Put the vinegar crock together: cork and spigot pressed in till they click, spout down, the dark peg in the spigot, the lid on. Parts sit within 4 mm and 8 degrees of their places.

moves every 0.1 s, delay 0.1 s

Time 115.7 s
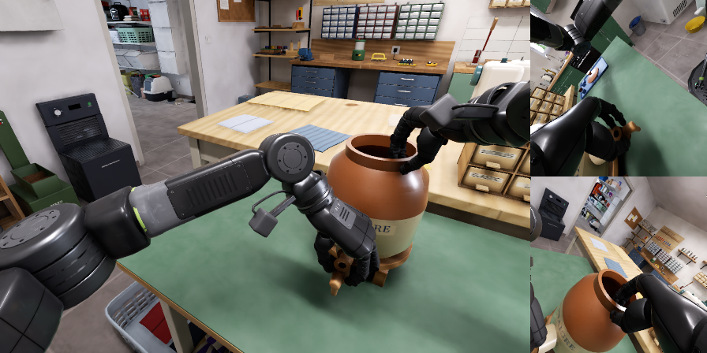C531 R558550348495594534487466593010t515536624i523560626m507561626r490543556l478542551e616560272 L532589326508598515413499550022t518473625i526437625m502435625r489457556l478459551e439557305

R498483499t500487500i500511499m499512499r500499504 Lt498507499i499493500m503492500r500501503
R499473499t500487501i501511500r500498507l501498506 L499493499t498505500m503495500r500502507l501502506
R501466498m500506500l500499504 L498486498t498501501i499498500m503501500r500500504l500501503
R506469496500503500500r500500504l500500503 L496478497t499499501i499499500m502502500r500500504
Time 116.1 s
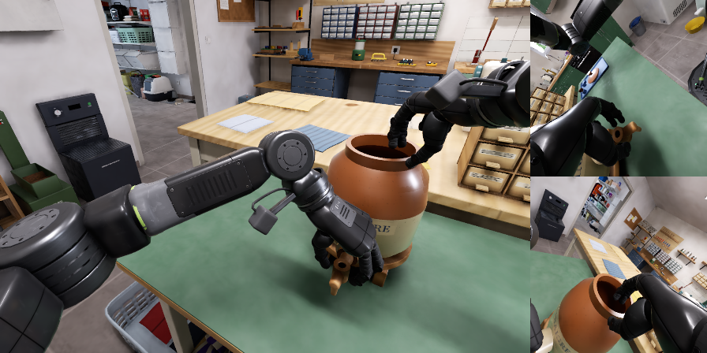C531 R558544349495594534487466593033t515523624i523571626m506572625r490541561l478540555e614557274 L532588326508599515413499550036t516479624i525429625m505427625r490459561l478460555e439557305

R515480493499509501500t500499500r500500502l500500502e501487498 L494473496r500500502l500500502
R525495491498515502500r500500502e509492490 L488473497500496499500t500499500r500500502
R533505489498519503500e513498486 L482477498500490499500r500500502
R537510488498521503500l501500501 L474482499499485499500l501500502
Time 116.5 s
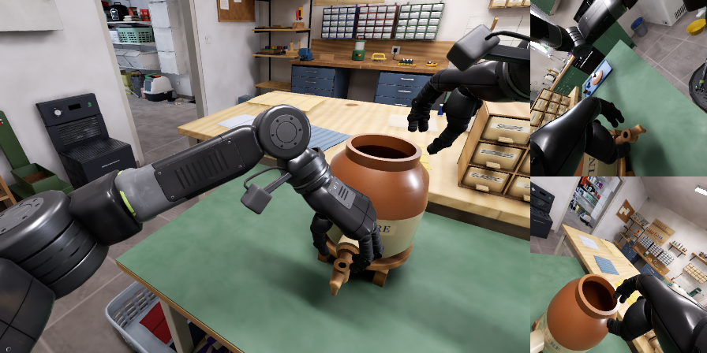C531 R565538346498594533500467594036t515521624i524573626m506572625r490541565l478540558e614552274 L529579325508598516412500547034t515478625i524429625m506429625r490459564l478461558e438553304

R538513487497522503500r500499501 L466483499499482500500r500501501e464488493
R539512487497522503500 L462483499499480500500e459487490
R539512487497522503500l500499501 L460482499499479500500r500501501e458486487
R540512487497521503500 L460484499499478499500e461489486
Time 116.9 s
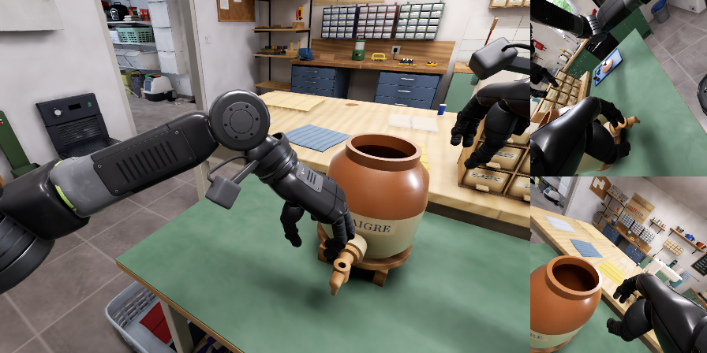C531 R580542342502595530528471592036t515521624i524573626m506572625r490540566l479540559e620553267 L517572325504599516403500525034t515478624i524429625m506429625r490459565l479461559e424548302

R540512487497521503500 L461483499499479499500e463489484
R540513487497521503500 L461483499499479499500
R540513487498522503500 L461483499499479499500
R540514488498522503500 L460483499499479500500
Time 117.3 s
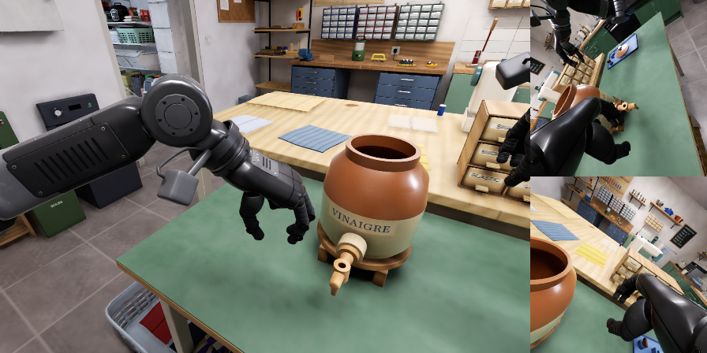C531 R596548337505597525553476581036t515521624i524573626m506572625r490540566l479539559e624555261 L502567325501599516400502497034t515478624i524429625m506429625r490460566l479461559e410544296

R539515488497522503500 L461483499498479500500
R540516488497522503500 L460482500499479500500
R540517488497521503500 L461483499499479499500e474489478
R540518489498521503500 L461483499499479499500
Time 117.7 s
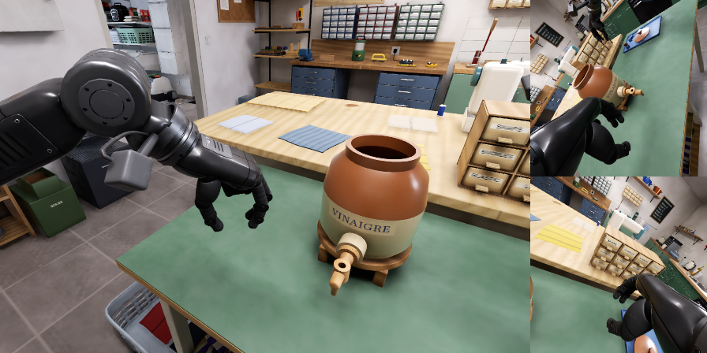C531 R611555333508598520575481563036t515521624i524573626m506572625r490540566l479539559e628557256 L487561325498599514405502470034t515478624i524429625m506429625r490460566l479461559e398541289

R540519489497522503500 L460483499499479499500
R539520490497522503500e505503490 L460484499499479500500
R537520491497522503500 L460484500499479500500
R536519492498521503500 L461483500498479500500
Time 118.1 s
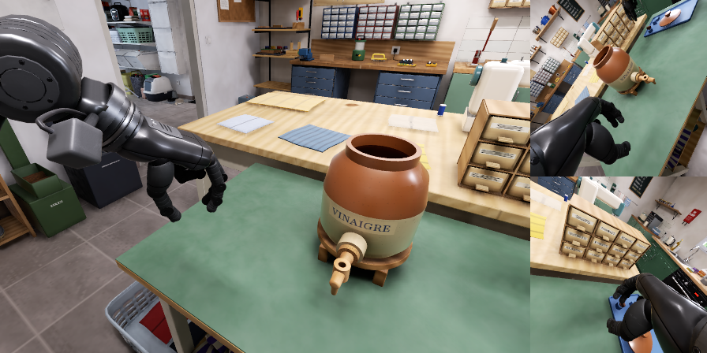C531 R627562329508599514591487540036t515521624i524573626m506572625r490540566l479539559e630559252 L473554325495599512417503445034t515478624i524429625m506429625r490460566l479461559e389538280

R534519492498521503500e501501497 L461483499498479500500
R534520492498521503500e501497498 L461483499499479500500
R534521492497522503500e501497497 L460483499499478500500
R534521492497521503500e500498500 L460484499499479500500
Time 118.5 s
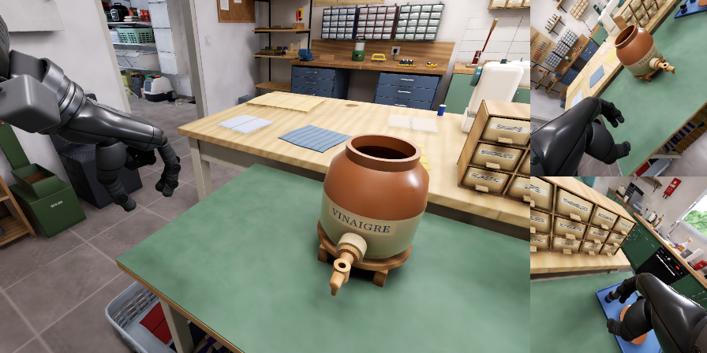C531 R640570326507599509599492514036t515521624i524573626m506572625r490540566l479539559e631559250 L458549325493599509435502424034t515478624i524429625m506429625r490460566l479461559e383536273

R535522493497522503500e498501504 L460483500499479500500
R535522494498521503500e497503507 L461483500499479500500
R534524494498521503500e496504509 L461483499499479500500
R533523493498520503500e496503509 L462484499499480500500
